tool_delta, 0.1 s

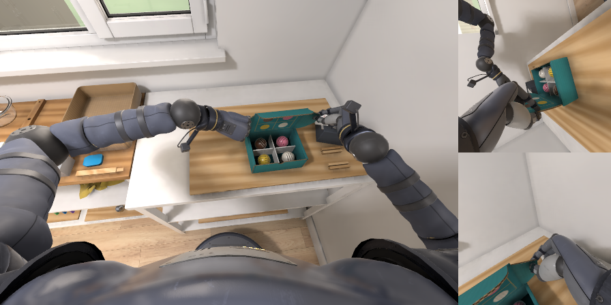R 299 458 418, -48 65 59, 72 -9 69, 0, tips 12 42 123, 16 54 125, 7 44 65, -10 41 57, -21 40 52. L 45 464 381, 36 58 73, -83 -16 54, 0, tips 14 -39 124, 18 -52 125, 6 -45 63, -10 -42 56, -22 -41 51. Base. Camera 638, 0 86 51, 100 0 0

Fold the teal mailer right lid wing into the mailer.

R497491498488506512500t507518492i504481491m500501498r500500499l500500500 L503492498485496494500t504479491i502520490m500500500r499499499l500499500 B500500500
